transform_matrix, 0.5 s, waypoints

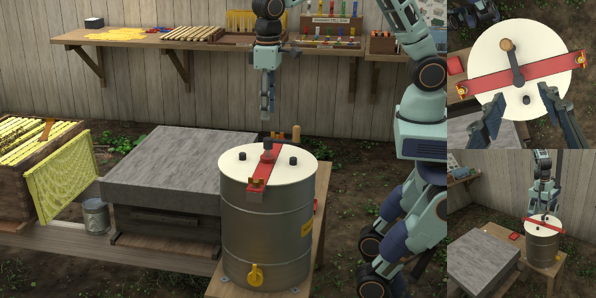R 466 270 529, -1 0 -100, 1 100 0, 56. Base. Camera 232 1605 1000, 24 -88 -40, -97 -25 -2
matrix: -1.000 0.007 -0.009 0.466 0.007 1.000 0.001 0.270 0.009 0.001 -1.000 0.529; gripper: 0.056
base: 0.000 0.000 0.000

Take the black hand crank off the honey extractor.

matrix: -1.000 0.016 -0.003 0.464 0.016 1.000 0.006 0.263 0.004 0.005 -1.000 0.435; gripper: 0.044
